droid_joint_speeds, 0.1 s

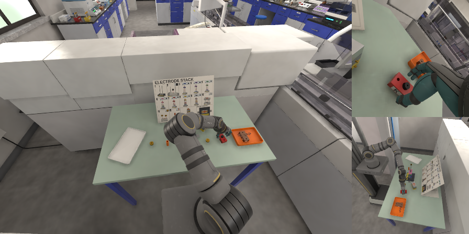R joints -29 68 -57 105 45 21 39, 466 -219 32, 0 1 -100, 18 -98 -1, 53, tips 13 6 105, 20 72 105, 5 71 105. Torso joints 592. Base. Head -8 48. Camera 18 148 762, 66 -9 -74, -14 -99 0

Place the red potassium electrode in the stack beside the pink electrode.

[0.07, 0.05, 0.07, -0.04, 0.02, -0.06, -0.01, 0.37, 0.000, 0.040, 0.002, 0.000, -0.031, -0.002, 0.000, -0.022, 0.000, 0.000, 0.000, 0.000, 0.00, 0.00, 0.00]
